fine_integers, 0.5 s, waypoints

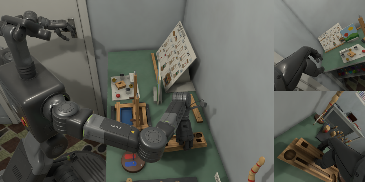R 418 -519 82, 0 0 -100, -60 -80 0, 26, tips 15 26 124, 23 67 125, 7 67 125, -10 42 56, -22 42 51. L 366 310 313, 38 -18 -91, -82 38 -42, 22, tips 15 -28 124, 24 -66 125, 6 -65 125, -10 -40 66, -21 -39 60. Base. Camera -154 -791 1021, 49 51 -71, 72 -69 0
41777,-51858,8184,29802,-9855,-21,2630,1527,2586,12412,2343,6704,12534,660,6728,12482,-991,4225,5591,-2185,4159,5071,36604,31006,31277,-15331,24128,-5385,2223,1493,-2819,12442,2381,-6566,12527,587,-6518,12504,-1028,-4038,6604,-2122,-3890,5982,0,0,0

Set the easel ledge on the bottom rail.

42410,-48309,16184,30927,-6037,99,1190,1803,5247,11527,2167,5322,12147,592,5438,11977,-1003,4225,5590,-2146,4161,5062,36550,31079,31229,-15327,24121,-5401,2281,1503,-2803,12445,2404,-6569,12573,585,-6524,12501,-1037,-3996,6559,-2165,-3897,5938,-5,17,-1
